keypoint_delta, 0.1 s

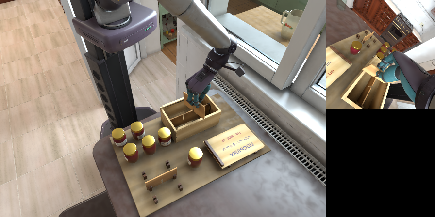R 111 642 570, -4 100 -3, -80 -4 -59, 0, tips 15 40 124, 24 54 126, 6 54 125, -9 38 59, -20 38 54. Base. Camera 817, -3 76 65, 100 4 0

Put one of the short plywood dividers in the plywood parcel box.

R516501521499499499496499504t502517493i498491497m500492496r500500500l501500501
